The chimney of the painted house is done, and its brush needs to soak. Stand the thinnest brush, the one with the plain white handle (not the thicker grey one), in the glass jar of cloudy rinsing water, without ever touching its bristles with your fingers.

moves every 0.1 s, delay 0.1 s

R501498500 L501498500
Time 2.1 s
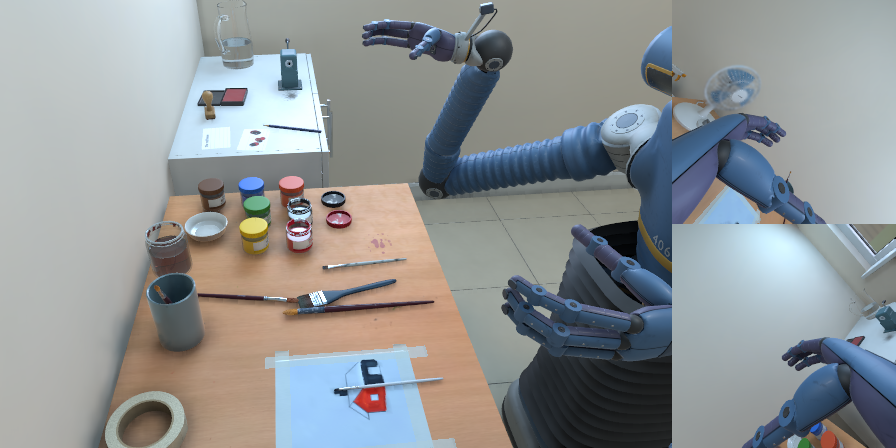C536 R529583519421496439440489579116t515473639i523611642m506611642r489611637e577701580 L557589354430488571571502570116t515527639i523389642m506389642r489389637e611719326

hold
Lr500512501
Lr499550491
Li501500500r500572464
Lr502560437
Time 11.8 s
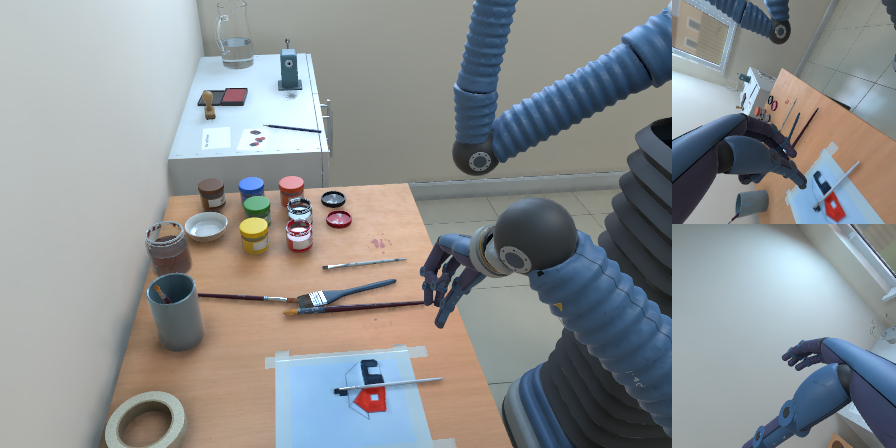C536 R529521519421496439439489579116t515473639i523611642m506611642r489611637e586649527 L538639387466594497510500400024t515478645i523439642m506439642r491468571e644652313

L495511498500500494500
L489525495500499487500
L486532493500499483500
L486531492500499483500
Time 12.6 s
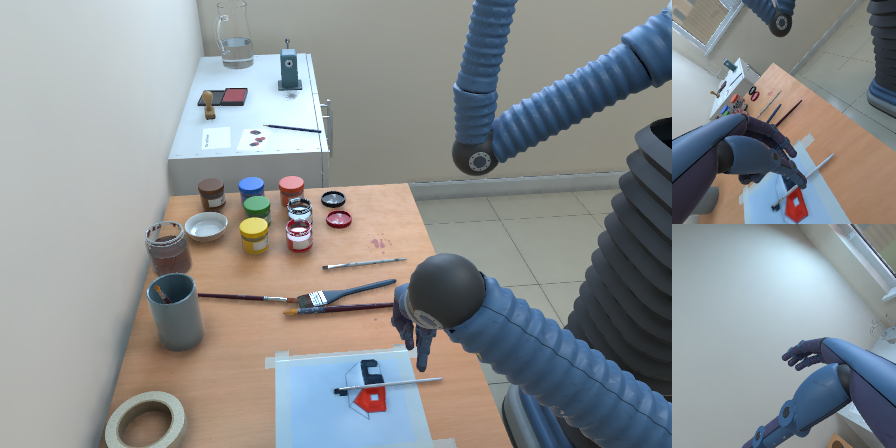C536 R529521519421496439439489579116t515473639i523611642m506611642r489611637e586649527 L531658382498600497511497401024t515478645i523439642m506439642r491468571e635651318

hold
hold
L498508503
L495519504501500500500
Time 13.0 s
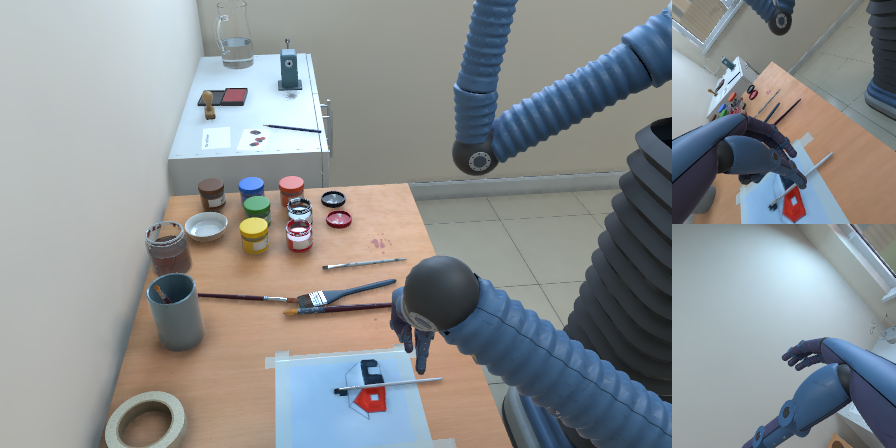C536 R529521519421496439439489579116t515473639i523611642m506611642r489611637e586649527 L531660382500600496511496401024t515478645i523439642m506439642r491468571e635650319

L494522505
L495517504
L498509503
L500502502
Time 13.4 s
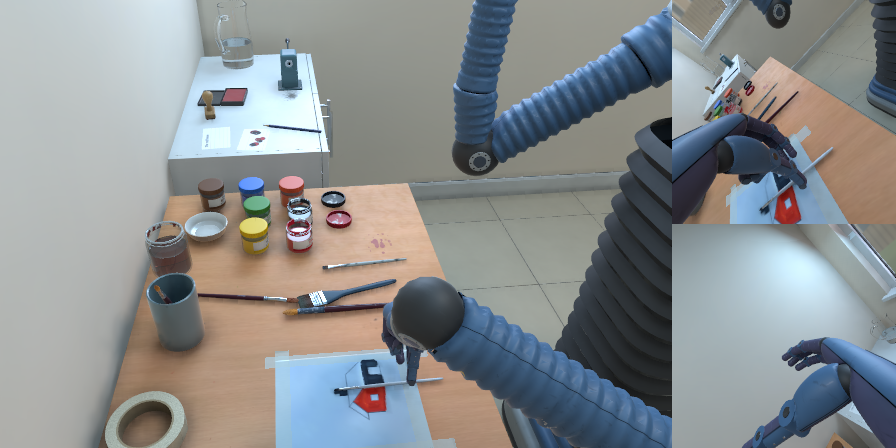C536 R529521519421496439439489579116t515473639i523611642m506611642r489611637e586649527 L528669384501600497511497401024t515478645i523439642m506439642r491468571e635653321

hold
hold
L501507501500499500500i500501500m500501500
L502515501t500496499i500504500m500505500e505508506
L502515500499499500500e504508506
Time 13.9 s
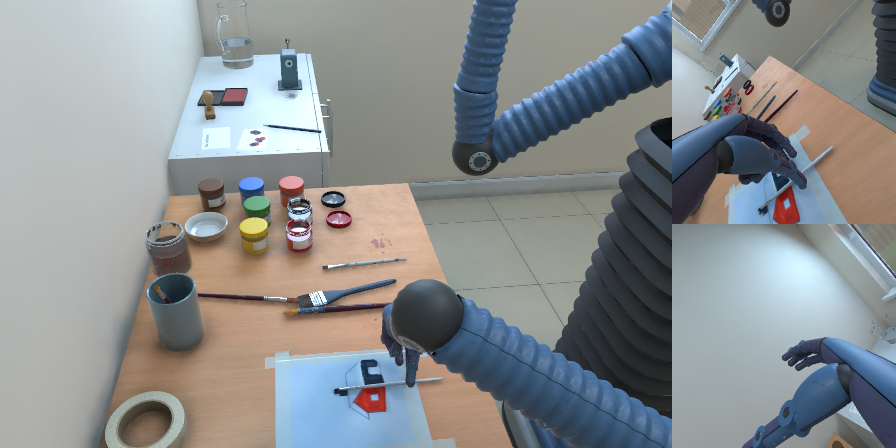C536 R529521519421496439439489579116t515473639i523611642m506611642r489611637e586649527 L528670384500600497511497401024t515478645i523439642m506440642r491468571e636654322

L501508500t500495500i500505500m500505500
L501503501t499495500i500505500m500505500
Lt499495500i500505500m500505500
Li500505500m500505500
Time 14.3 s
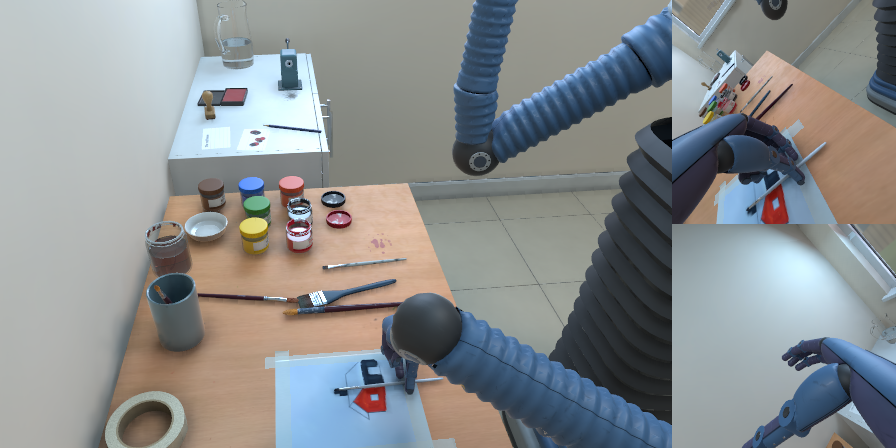C536 R529521519421496439439489579116t515473639i523611642m506611642r489611637e586649527 L529675384500600496512496401012t515473644i523445642m506446642r491468571e637656323

Lt500496499i500505500m500505500
Lt500496499i500505500m500505500
Lt500496499i500505500m500504500
Lt500499500i500502500m500501500
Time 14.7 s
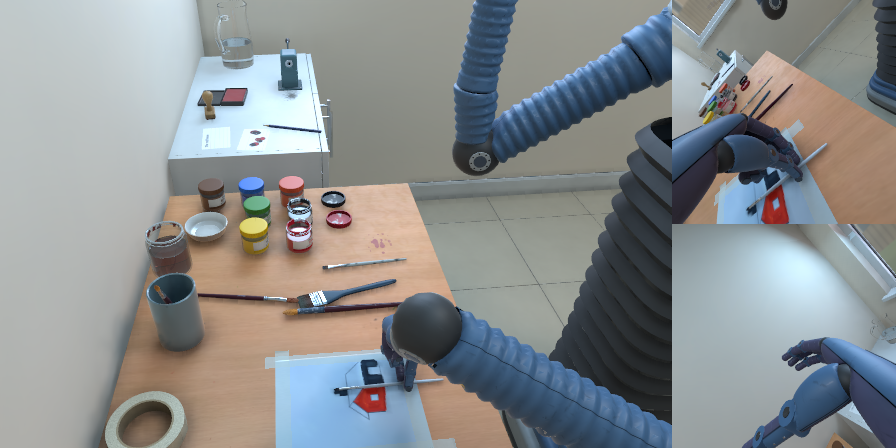C536 R529521519421496439439489579116t515473639i523611642m506611642r489611637e586649527 L529675384500600496512496401000t515467644i523451642m506453642r491468571e637656323

L502499501t500498500i500500499m500501499r500500498
L509499501r500500497
L518499502r500499497
L527499504500501500500t501497500r500499498
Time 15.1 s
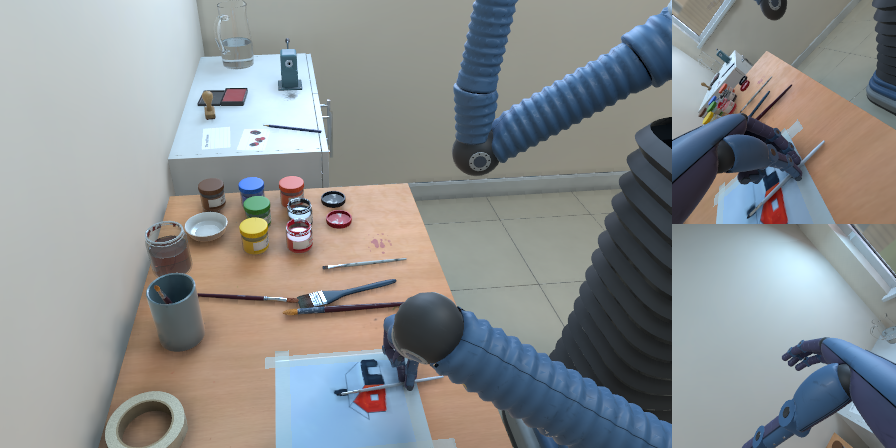C536 R529521519421496439439489579116t515473639i523611642m506611642r489611637e586649527 L530675384500600496512496401000t514467644i524452642m506453642r492468569e638656322

L533499505
L536498505500501500500
L536499505
L535499505500501500500
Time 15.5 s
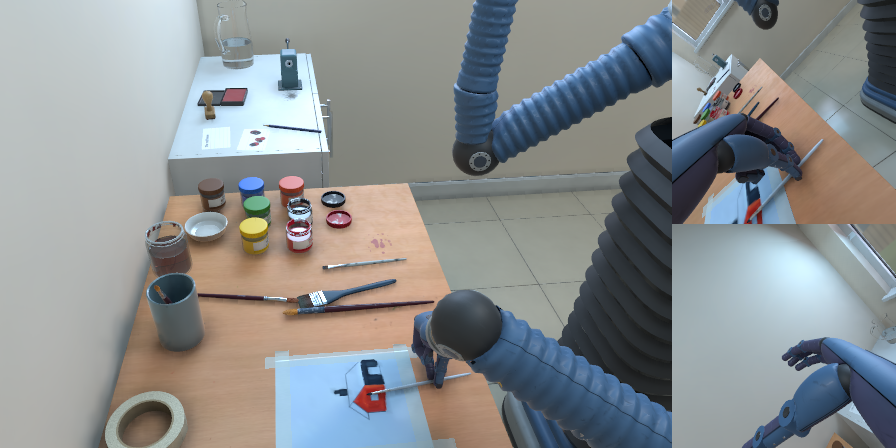C536 R529521519421496439439489579116t515473639i523611642m506611642r489611637e586649527 L543675385500600496511496401000t515467644i524452642m506453642r491467567e648658317

L533499505
L526499503
L518499502500501499500
L509497502
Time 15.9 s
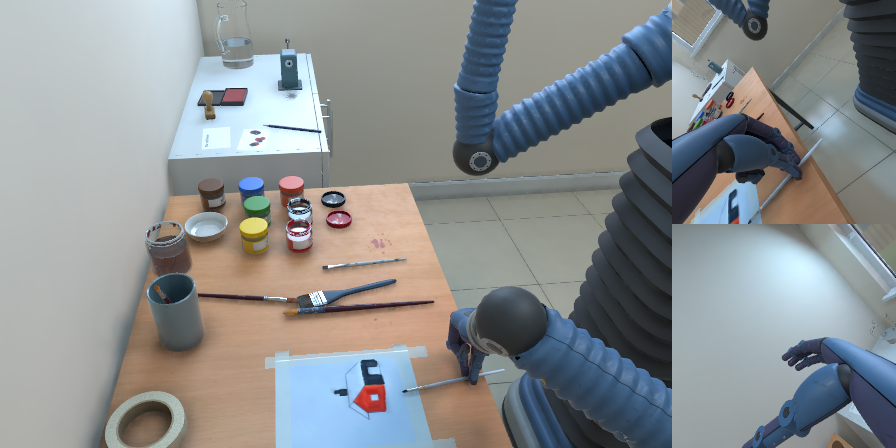C536 R529521519421496439439489579116t515473639i523611642m506611642r489611637e586649527 L556676386500600496510496401000t515467644i524452642m506453642r491467567e658659312

L503495502
hold
Li500501500r500500499
hold
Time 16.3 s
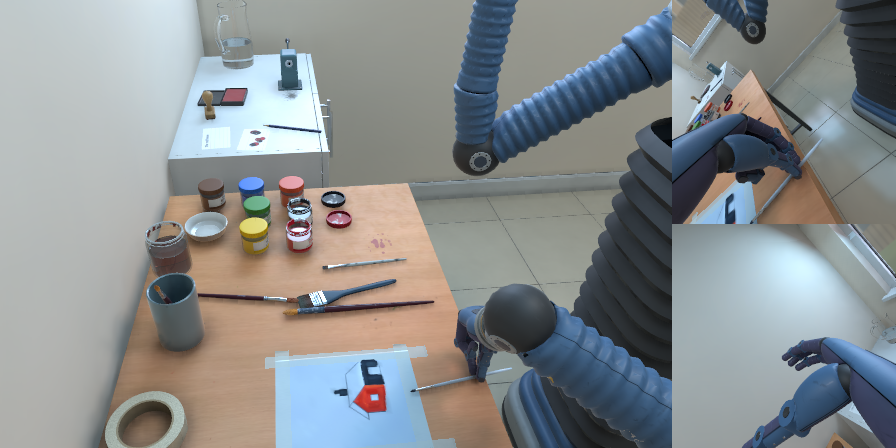C536 R529521519421496439439489579116t515473639i523611642m506611642r489611637e586649527 L559675387500600496509496401000t515465644i524452642m506454642r491467567e659659312

L501498500
Lt500498500m500501500
hold
hold
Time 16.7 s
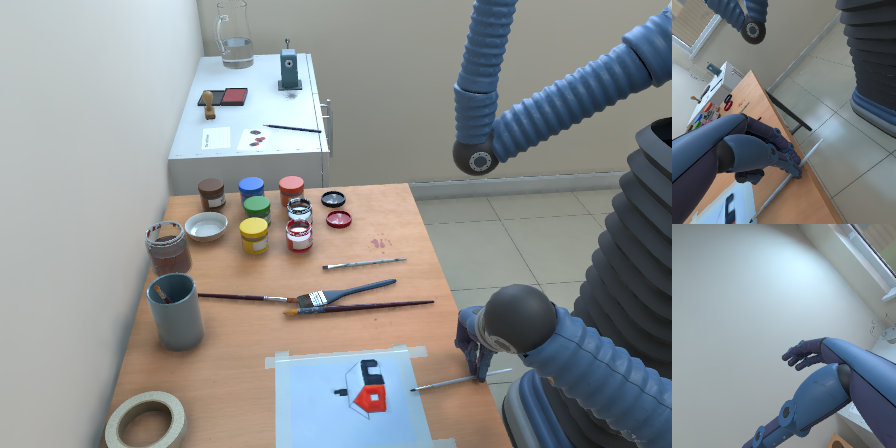C536 R529521519421496439439489579116t515473639i523611642m506611642r489611637e586649527 L559675386500600496509496401000t515465644i524452642m506454642r491467566e659659312

L506498503501497500500t500499500m500500499
L512498504502494501500t500505500i500495500m500494500r500501502
L514498504502493501500t500510500i500490500m500489500r500501504
L514498504502493501500t500511501i500489501m500488501r500501504
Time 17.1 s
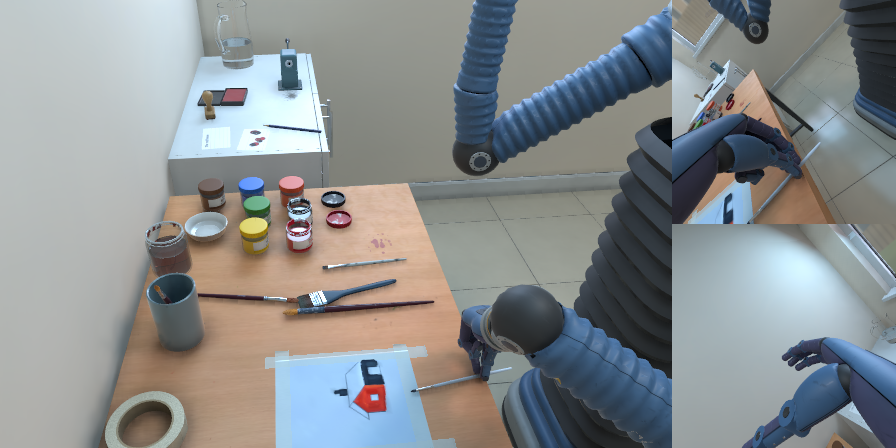C536 R529521519421496439439489579116t515473639i523611642m506611642r489611637e586649527 L561675387500600498514498401000t515466644i524451642m506452642r492468567e662660311

L514498504502493500500
L513499504501494500500i500497500m500497500
L508500502
L503502501500499500500e504505503
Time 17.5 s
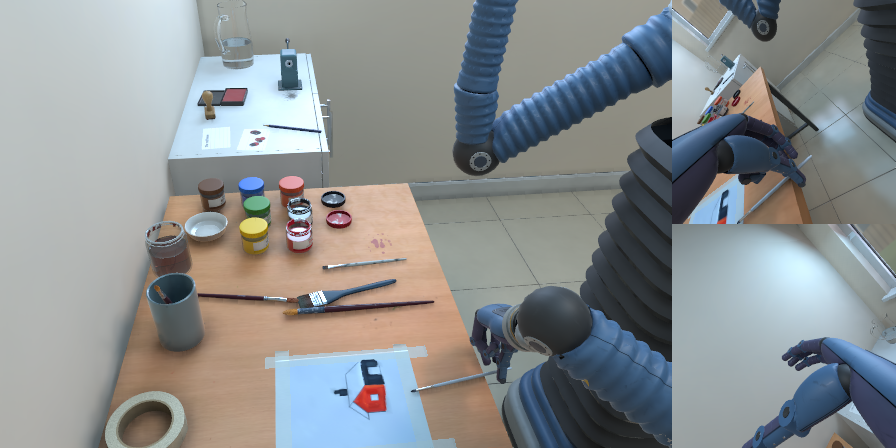C536 R529521519421496439439489579116t515473639i523611642m506611642r489611637e586649527 L567675389500600500523500403021t515476645i524441642m506441642r492469570e669661309

L500503501
L500504501
L501504501
hold
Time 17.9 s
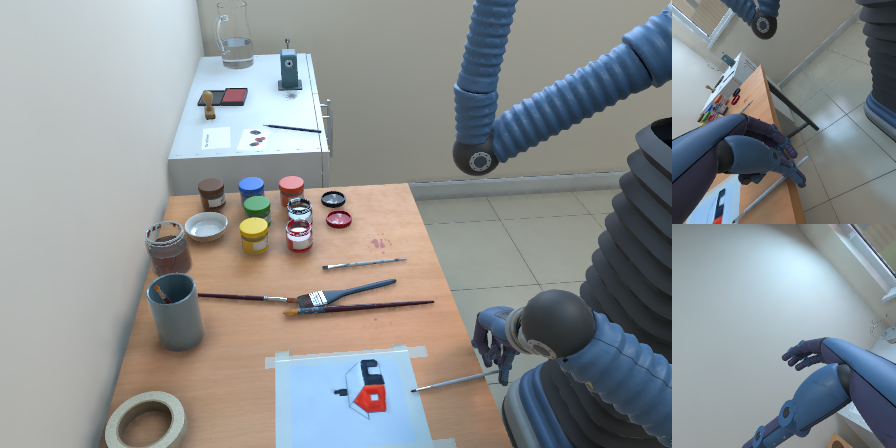C536 R529521519421496439439489579116t515473639i523611642m506611642r489611637e586649527 L567677389500600500524500403021t515476645i524440642m506441642r492469570e670662310

L501500501
hold
L501499501
hold
Lt500499500i500501500m500502500
Lt500496499i500505500m500505500
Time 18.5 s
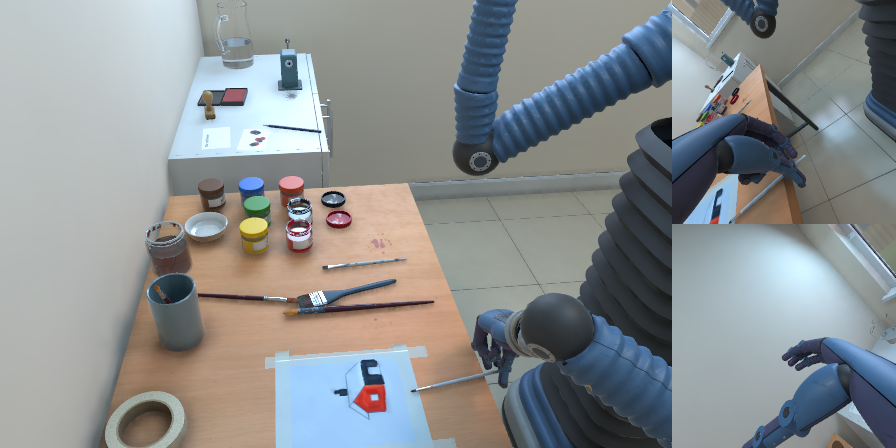C536 R529521519421496439439489579116t515473639i523611642m506611642r489611637e586649527 L567678389500600500524500403021t515476645i524440642m506441642r492469570e671663310

hold
Lt500496499i500505500m500505500
Lt500495500i500505500m500505500
Lt500495499i500505500m500505500
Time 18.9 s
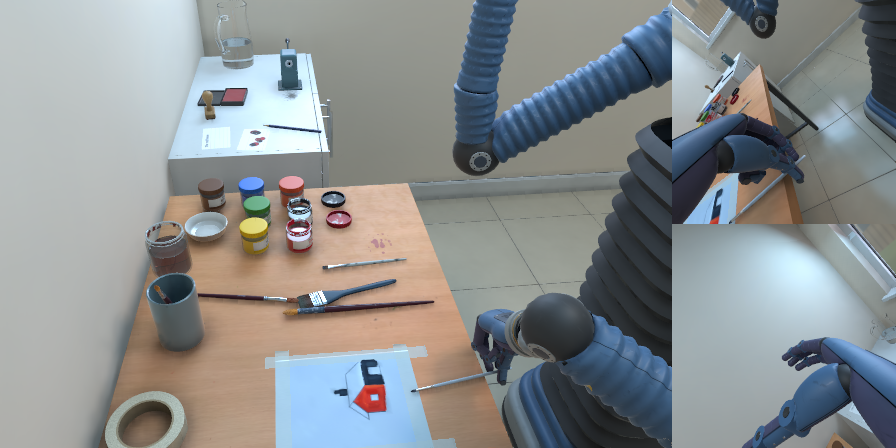C536 R529521519421496439439489579116t515473639i523611642m506611642r489611637e586649527 L567678389500600500524500403009t515470644i524446642m506447642r492469570e671663310

Lt500495499i500505500m500505500
Lt499500500i500505500m500505500
Lt500498500i499502499m500502498
Lt500493500i498503498m500503497r500499497
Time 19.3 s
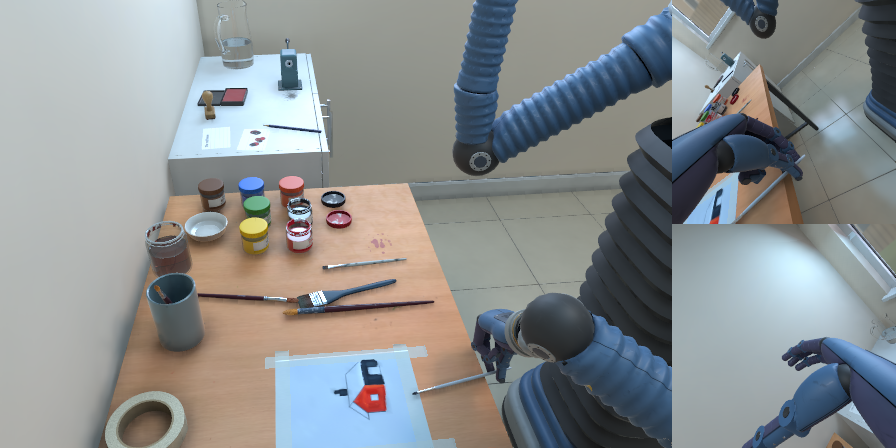C536 R529521519421496439439489579116t515473639i523611642m506611642r489611637e586649527 L567678389500600500524500403002t515468644i524451643m506451643r492469570e671663310

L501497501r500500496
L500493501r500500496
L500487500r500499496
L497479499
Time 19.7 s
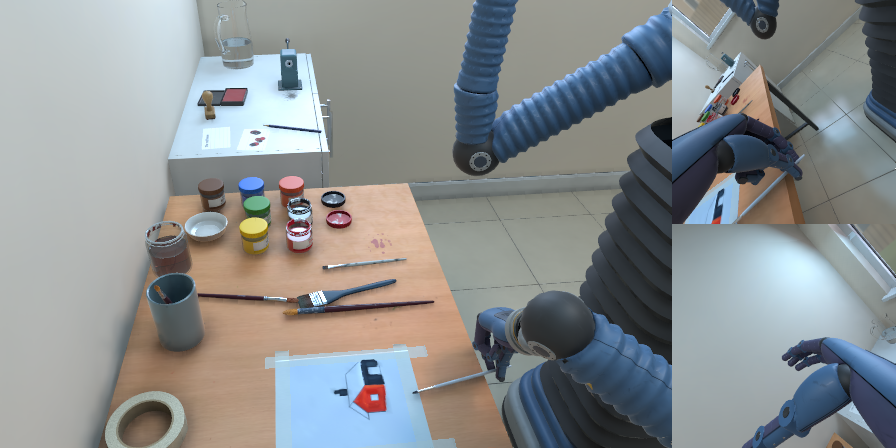C536 R529521519421496439439489579116t515473639i523611642m506611642r489611637e586649527 L567676389500600500524500403002t515467644i523450642m507450642r492468566e671662310

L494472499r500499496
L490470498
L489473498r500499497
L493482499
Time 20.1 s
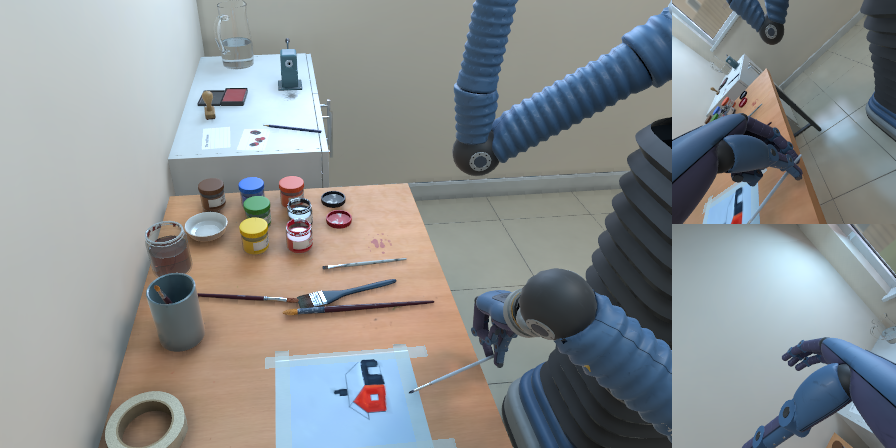C536 R529521519421496439439489579116t515473639i523611642m506611642r489611637e586649527 L564665388500600500524500403001t515466644i523450642m507450642r491467562e665659309

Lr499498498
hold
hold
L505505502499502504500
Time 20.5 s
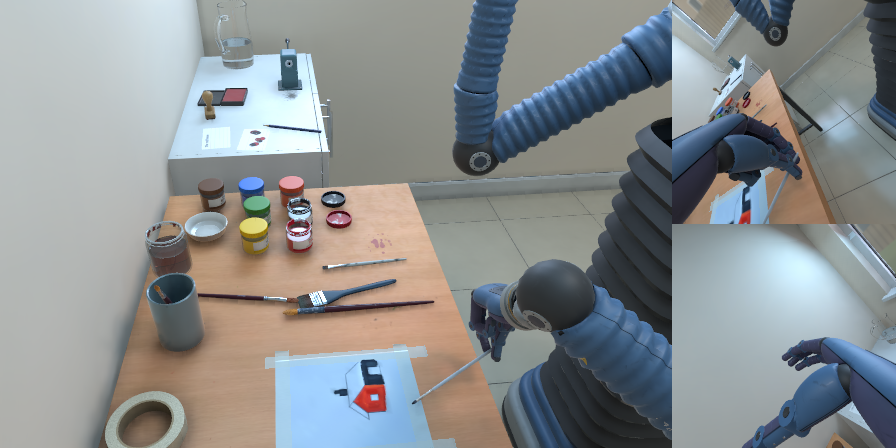C536 R529521519421496439439489579116t515473639i523611642m506611642r489611637e586649527 L563663387500600500524500403001t515466644i523450642m507450642r491465559e662658309

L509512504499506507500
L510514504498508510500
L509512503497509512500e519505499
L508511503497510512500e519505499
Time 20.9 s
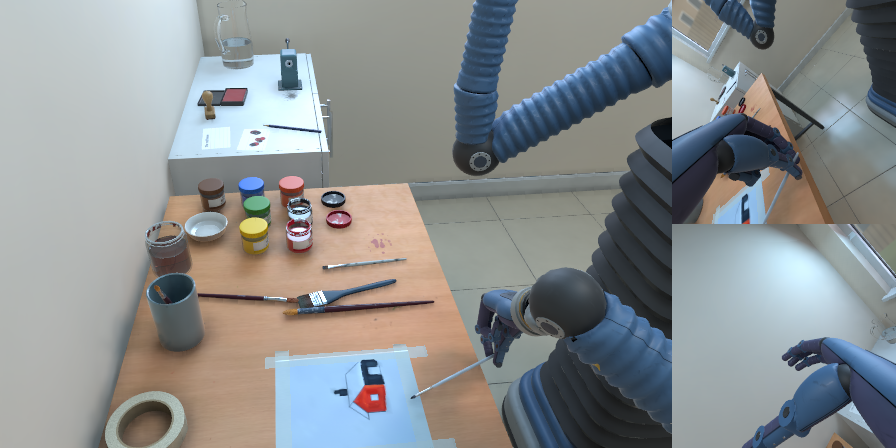C536 R529521519421496439439489579116t515473639i523611642m506611642r489611637e586649527 L565668388488599499516500401001t515466644i523450642m507450642r491465559e667659308

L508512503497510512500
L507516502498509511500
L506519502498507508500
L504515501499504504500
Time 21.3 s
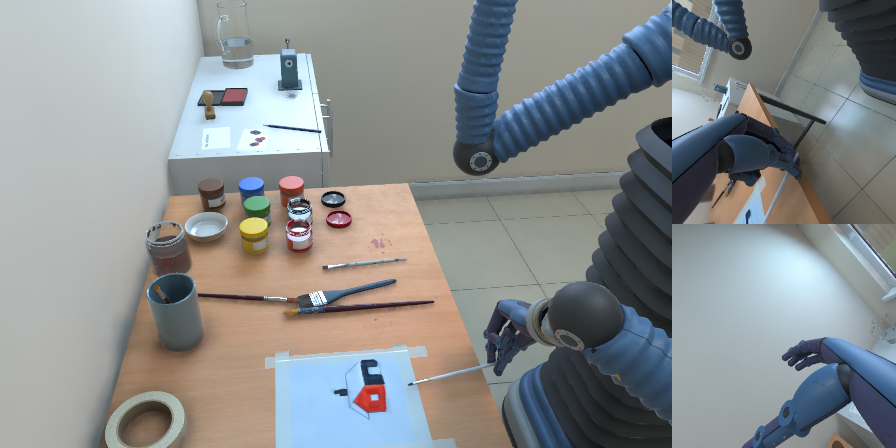C536 R529521519421496439439489579116t515473639i523611642m506611642r489611637e586649527 L567675389472596498502499400001t515466644i523450642m507450642r491465559e676660307

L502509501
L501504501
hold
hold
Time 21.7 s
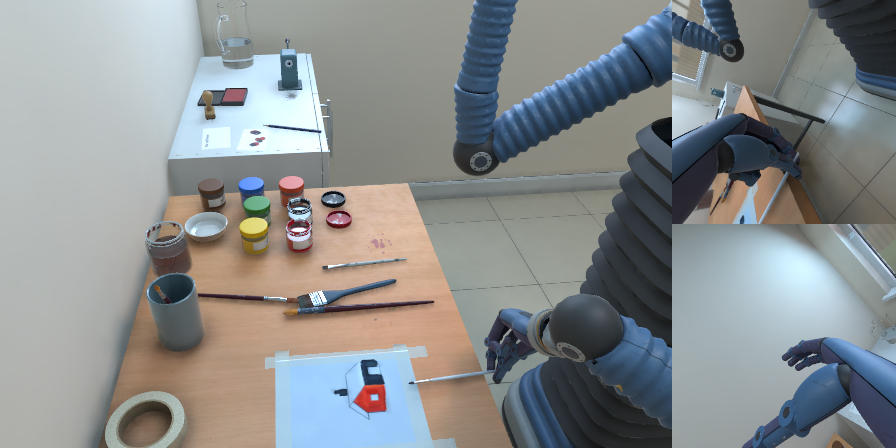C536 R529521519421496439439489579116t515473639i523611642m506611642r489611637e586649527 L567679389470595498500498400001t515466644i523450642m507450642r491465559e679661306

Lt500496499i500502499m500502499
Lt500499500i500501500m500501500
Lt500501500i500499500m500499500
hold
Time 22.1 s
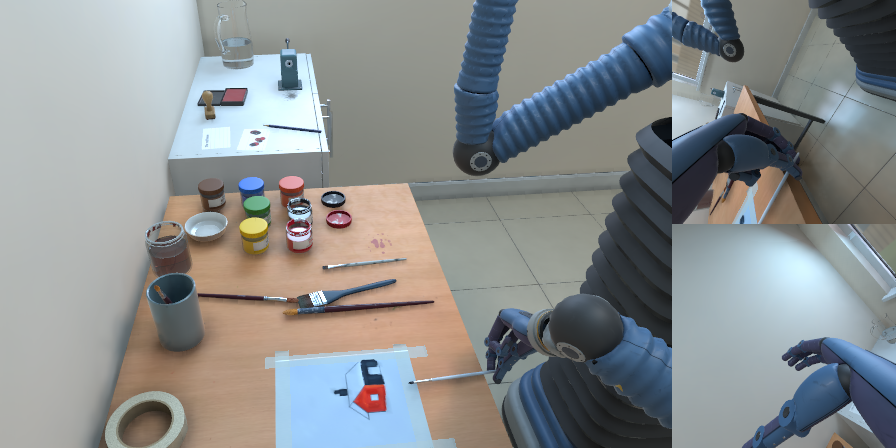C536 R529521519421496439439489579116t515473639i523611642m506611642r489611637e586649527 L567679389470595498500498400002t515467644i523450643m507450642r490465559e679661306

Li500499500m500499500
Lt500501501i500499500m500499500
Lt500503501i500497500m500497500
Lt500508501i500493500m500493500r500501503
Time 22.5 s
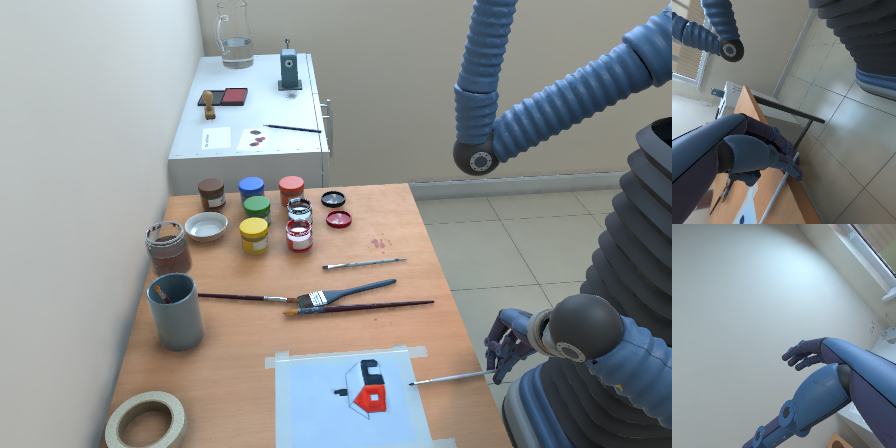C536 R529521519421496439439489579116t515473639i523611642m506611642r489611637e586649527 L567679389470595498500498400005t515468644i523448642m507449642r491465559e679661306

Lt500508500i500493500m500493500r500502506
Lr501503508
L501498501500499500500r501502506
L500497501500497495500r501501504
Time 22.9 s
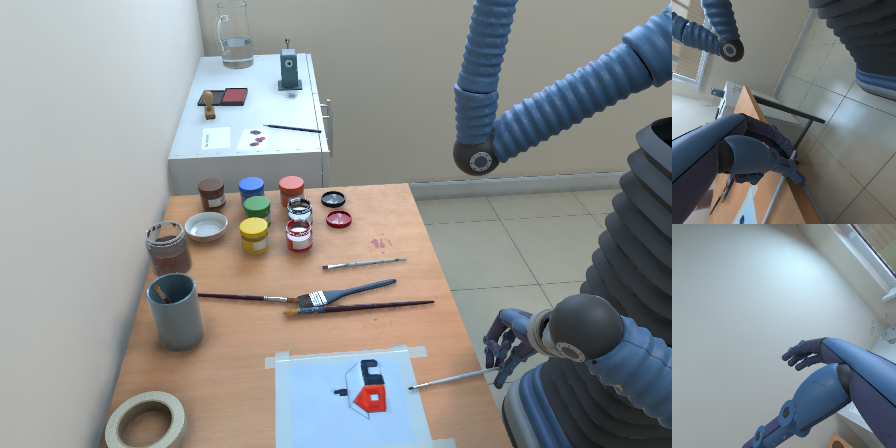C536 R529521519421496439439489579116t515473639i523611642m506611642r489611637e586649527 L567679389470595498500498400020t515476645i523441642m507441642r491468567e679661306

L498496501501494489500r500501503
L496495500502492486500
L496495500503491485500
L497496500503491486500
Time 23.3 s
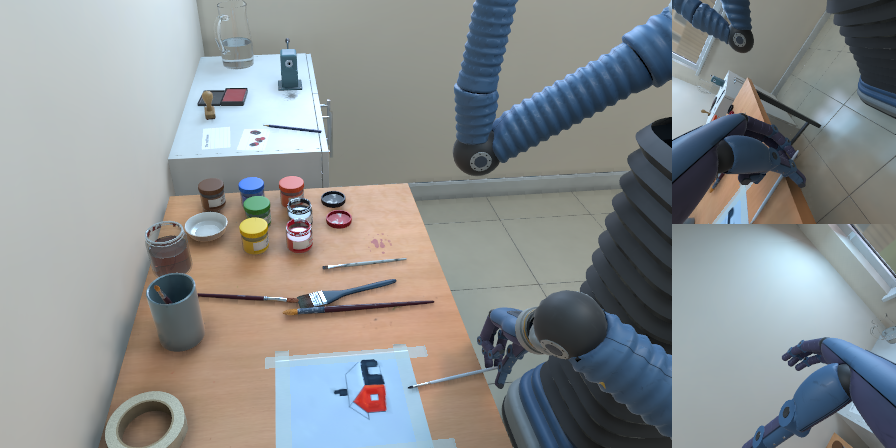C536 R529521519421496439439489579116t515473639i523611642m506611642r489611637e586649527 L567678389486599498509499400020t515476645i523441642m507441642r491469570e674661308

L498496501502493488500
L500497500e491503506
L501497501500499498500
L501498501
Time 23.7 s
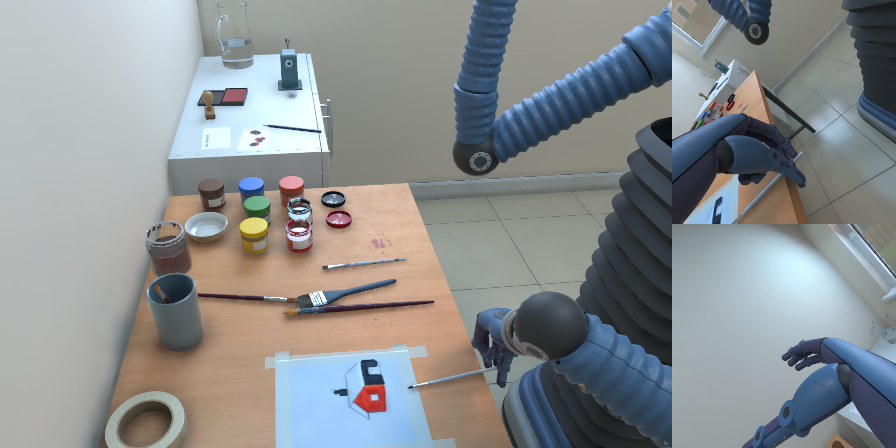C536 R529521519421496439439489579116t515473639i523611642m506611642r489611637e586649527 L567677389500600500517500401020t515476645i523441642m507441642r491469570e669662310

hold
hold
hold
hold
L501499504500496500500t500498500i500504500m500504500
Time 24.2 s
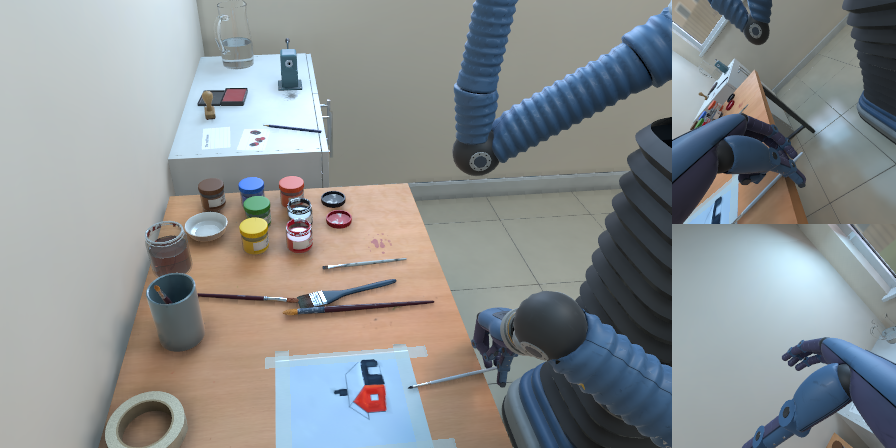C536 R529521519421496439439489579116t515473639i523611642m506611642r489611637e586649527 L567677389500600500517500401020t515476645i523441642m507441642r491469570e669662310

L501499507500492500500t500496500i500505500m500505500
L501498506500494501500i500505500m500505500
L501498503t500496500i500506500m500505500
Lt500497499i500505500m500505500
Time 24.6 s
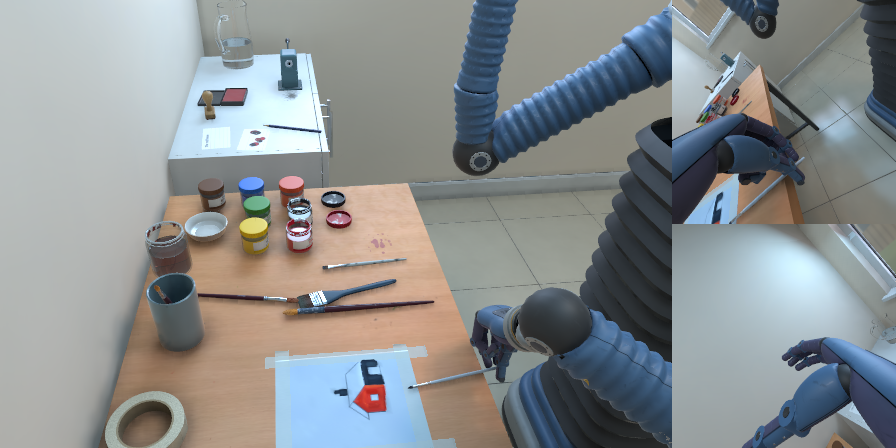C536 R529521519421496439439489579116t515473639i523611642m506611642r489611637e586649527 L567677391499600500524500403012t515473645i523446643m507446642r491469570e670663311

Lt500497499i500506500m500505500
Lt500496500i500506500m500505500
Lt500499500m500505500
Lt500496500i500501499m499501499r500499499
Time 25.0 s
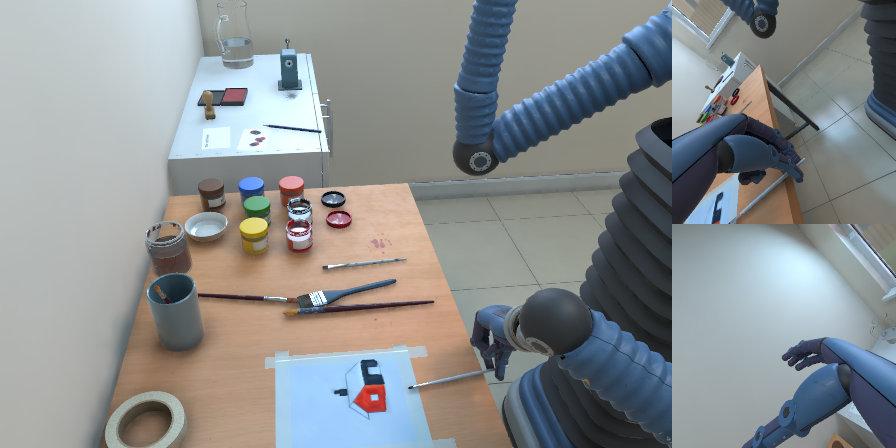C536 R529521519421496439439489579116t515473639i523611642m506611642r489611637e586649527 L567677391499600500524500403003t515470644i524452643m507451643r491469570e670663311

Lt501491500i499501498m499502498r500500496
Lr500500496
L501497501i499504498m500503498r500500496
L500493501t500494499m500504498r500499496
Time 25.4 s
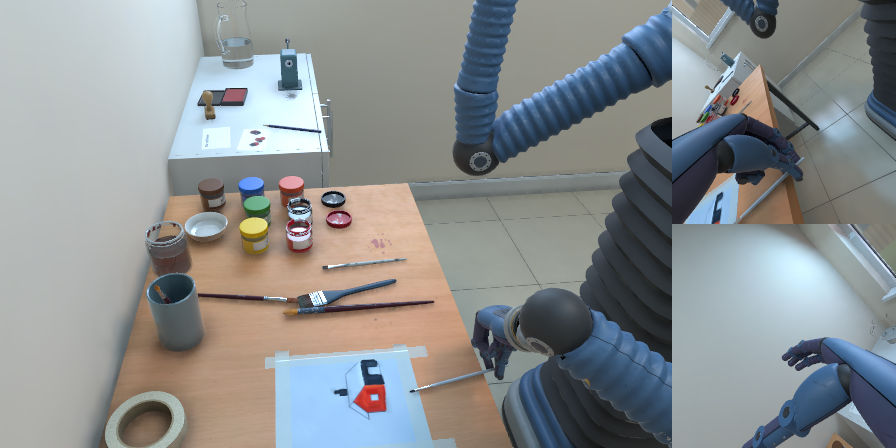C536 R529521519421496439439489579116t515473639i523611642m506611642r489611637e586649527 L567677391499600500524500403002t515468644i524451642m506452642r491469567e670663311

L500487501
L497479500r500499497
L494472499
L491469498r500499497
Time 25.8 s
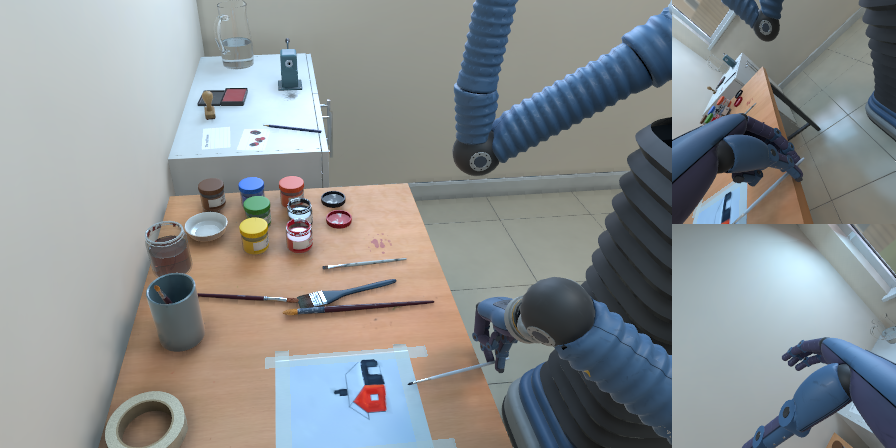C536 R529521519421496439439489579116t515473639i523611642m506611642r489611637e586649527 L566671390499600500524500403001t515468644i524452642m506452642r491467562e668662311

L489472498
L493483499
L498493500t501493500r500498499
hold
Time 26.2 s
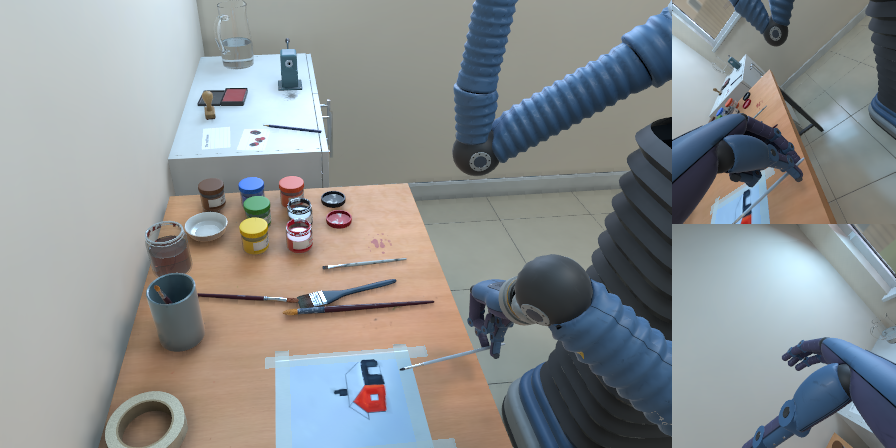C536 R529521519421496439439489579116t515473639i523611642m506611642r489611637e586649527 L562662389499600500524500403001t515468644i524452642m506452642r491467560e661659310

hold
L491489505503497499500
L481479510506493499500
L472471514508490499500e473506520
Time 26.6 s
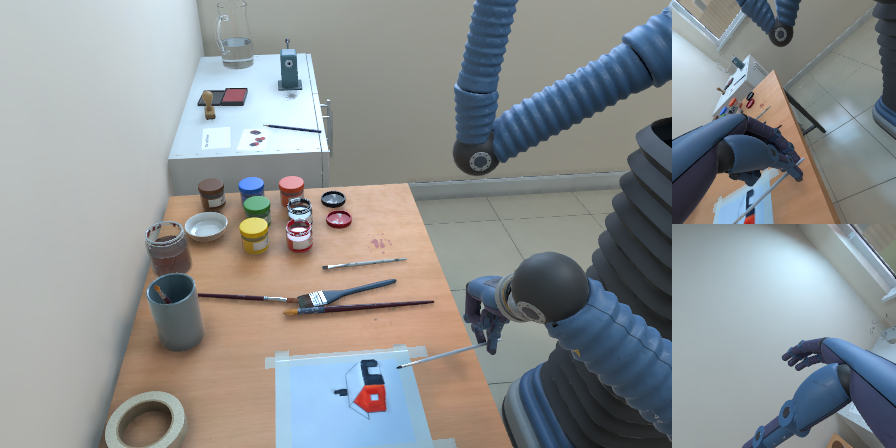C536 R529521519421496439439489579116t515473639i523611642m506611642r489611637e586649527 L559660391500600503528503404001t515468644i524452642m506452642r491465559e659659311

L467466516510488499500
L464464517511487498500
L463464517511487498500
L463465518511487499500
